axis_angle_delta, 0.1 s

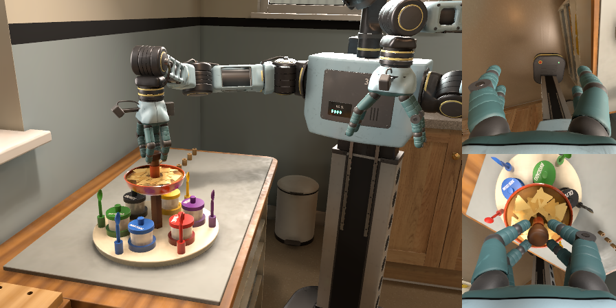R 545 -359 230, 0 0 -100, -52 -85 0, 25, tips 18 -20 131, 19 21 131, -19 21 131, -19 -20 131. L 411 140 335, 0 0 -100, 0 -100 0, 112, tips 19 66 131, 19 -66 131, -19 -66 131, -19 66 131. Base. Camera 1254 290 561, -81 -49 -33, -52 85 2

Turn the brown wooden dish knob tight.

right position: 0.0 0.1 0.0; rotation: 0.00 0.00 1.00 34.5; gripper: 2.5; thumb: 0.0 0.0 0.0; index: 0.0 0.0 0.0; middle: 0.0 0.0 0.0; ring: 0.0 0.0 0.0
left position: 0.0 0.0 0.0
base: 0.0 0.0 0.0
